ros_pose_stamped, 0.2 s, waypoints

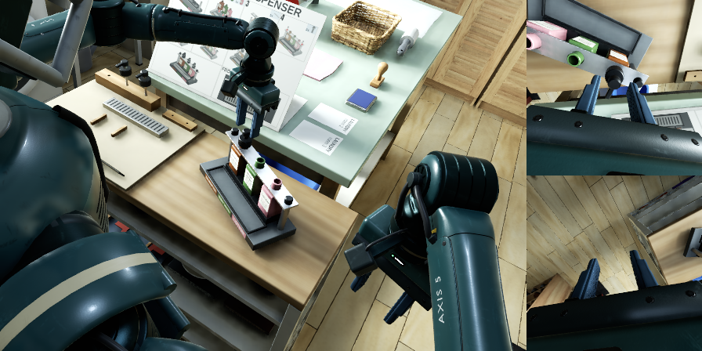R 359 -340 1075, 0 0 -100, 1 100 0, 46. L 547 116 970, 1 -1 -100, 3 100 -1, 40. Base. Camera 5 -396 1536, 57 46 -69, 73 -66 16
right_pose: {position: {x: 0.3588, y: -0.3398, z: 1.0755}, orientation: {x: -0.004, y: -1.000, z: -0.001, w: 0.001}}
right_gripper: {position: 0.0458}
left_pose: {position: {x: 0.5474, y: 0.1164, z: 0.9697}, orientation: {x: 0.016, y: 1.000, z: -0.004, w: 0.005}}
left_gripper: {position: 0.0399}
base: {forward: 0.0000, left: 0.0000, turn_left: 0.000}

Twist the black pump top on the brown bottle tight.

right_pose: {position: {x: 0.3585, y: -0.3390, z: 1.0762}, orientation: {x: -0.008, y: -1.000, z: -0.002, w: 0.003}}
left_pose: {position: {x: 0.5474, y: 0.1164, z: 0.9337}, orientation: {x: -0.093, y: 0.996, z: -0.004, w: 0.006}}
